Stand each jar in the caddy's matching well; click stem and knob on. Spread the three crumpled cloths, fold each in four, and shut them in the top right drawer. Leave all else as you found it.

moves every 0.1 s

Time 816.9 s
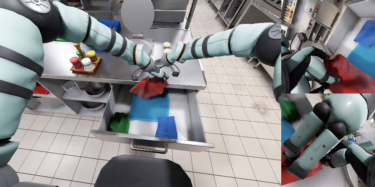C555 R517613363501596526402496518000t513530605i516541605m504531602e570530297 L519609345503597526401499513060t513497604i517425605m503424605e448520307 E506546

L498493498
L498493498m500496500
L498493499m501496500
L498493499
L498493498i501501500
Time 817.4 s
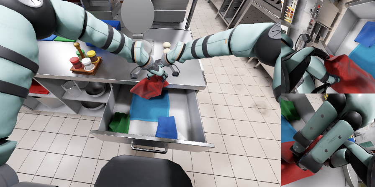C555 R517613363501596526402496518000t513530605i516541605m504531602e570530297 L518606345502597526401499513060t513497604i518425605m503424605e447518306 E506546

L498492498
L499492498
L499493498
L498493499
L498493499i499500500m501498500
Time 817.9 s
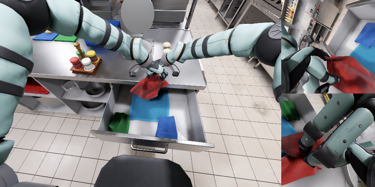C555 R517613363501596526402496518000t513530605i516541605m504531602e570530297 L517603345502597526401499513060t513497604i519426605m503422605e446516305 E506546

L498493498m501499500
L498493498
L498492498i499499500
L498492498m501500500
L498492498i499498500
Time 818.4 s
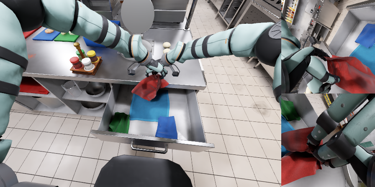C555 R517613363501596526402496518000t513530605i516541605m504531602e570530297 L516600345502597526401499513060t513497604i517426605m503423605e445513304 E506546

hold
Li500497500
hold
Li500496500m501500500
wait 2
Li500496500m500501500
hold
L500498499
L499499499500500500500m501501500
L498501500i501496499
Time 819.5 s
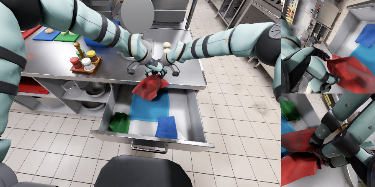C555 R517613363501596526402496518000t513530605i516541605m504531602e570530297 L515600345502597525401499513060t513497604i517425606m503423605e444513304 E506546

L498501500
L499500500501500500500i501496499m501502500
hold
L499499499500500500500
hold
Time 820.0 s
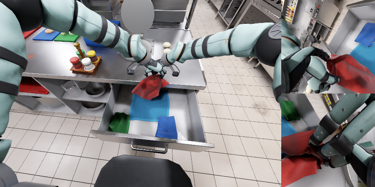C555 R517613363501596526402496518000t513530605i516541605m504531602e570530297 L515601346502597526401498513061t513497604i518423605m504425605e444513304 E506546

hold
Li500499500
hold
Li499501500m500499500
Lt500502500i499498500m500508498
Lt500507500i497493500m500526487
Lt500511500i496489499m501535471
Lt500511499i496490498m501527465
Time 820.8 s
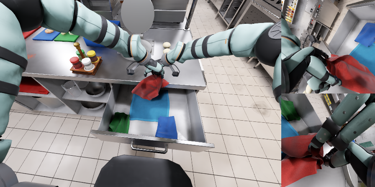C555 R517613363501596526402496518000t513530605i516541605m504531602e570530297 L515601346502597526401498513057t512506604i514417605m504456585e444514304 E506546

Li498493498m501513471
hold
Li500494499
Li500494498m500501497
Li500494498
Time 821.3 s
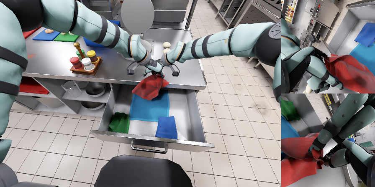C555 R517613363501596526402496518000t513530605i516541605m504531602e570530297 L515601346501597526401498512058t512510603i512415605m505463563e444514304 E506546

Li501494498
Li501492497
hold
Li501492497
Li502492497
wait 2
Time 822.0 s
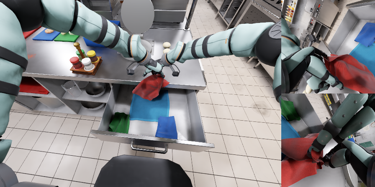C555 R517613363501596526402496518000t513530605i516541605m504531602e570530297 L515601346501597526401498512060t512510603i512412604m505464562e445514304 E506546

Li502493497
hold
Li502493497
L501497496
L500496495i502491496
L500496495
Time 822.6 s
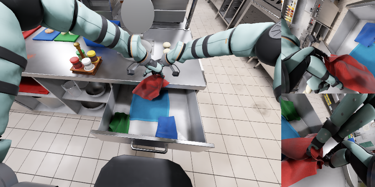C555 R517613363501596526402496518000t513530605i516541605m504531602e570530297 L515601346501597526401498512059t512510603i513413605m505464562e444513304 E506546

L500497494i502490496
L500497494
L500496494i502489495
L501496494
L501496493
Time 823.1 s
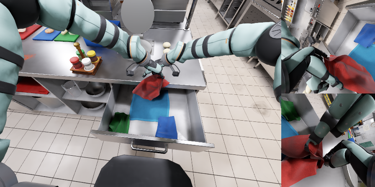C555 R517613363501596526402496518000t513530605i516541605m504531602e570530297 L514600344501597526401498512060t512510603i512413604m505464562e444512304 E506546

L501495493i503489495
L501495493i503488495
L501496493
L500496493i503487494
L500496493i504486494
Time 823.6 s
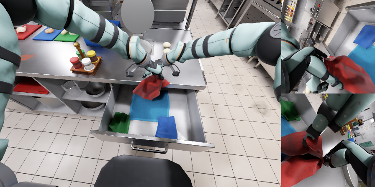C555 R517613363501597526402496518000t513530605i516541605m504531602e570529297 L514600342501597526401498511059t512510603i512414605m505464562e444510303 E506546

L501495493
L501495493i505485494
L501495492
L501495492i506485493
L500496495i500501501
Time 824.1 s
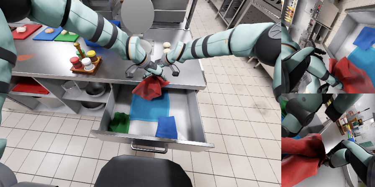C555 R517613364501596526402496518000t513530605i516541605m504531602e570530297 L514599340501597526401498512065t512510603i516401599m505464562e443509302 E506546

L499498496i497509504
L499498496i497509504
L499498495
L499497495i499503501
L500497495
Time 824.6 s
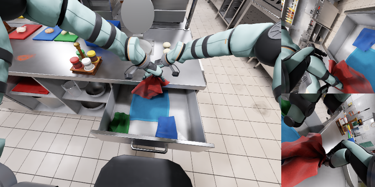C555 R517613364501596526402496518000t513530605i516541605m504531602e570530297 L513598338502597526401498513061t512510603i513410604m505464562e442508302 E506546

L500498495
L499498496
L499497496
L499497496
L499498495
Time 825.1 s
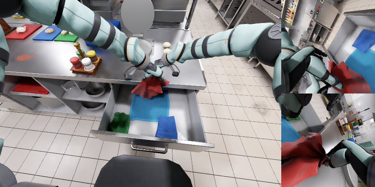C555 R517613364501596526402496518000t513530605i516541605m504531602e570530297 L513598336502597526401498513060t512510603i513411604m505464562e442507301 E506546

L499498495
L499498496
L499498496
L499497495
hold
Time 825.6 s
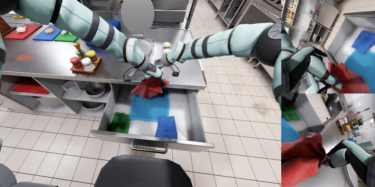C555 R517613364501596526402496518000t513530605i516541605m504531602e570530297 L513597334502597526401499513060t512510603i513411604m505464562e442505300 E506546

hold
hold
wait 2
R500497498 L498498498500499500500
R500495498 L495498496499498499500
R501491497500499501500 L491496494499497499500
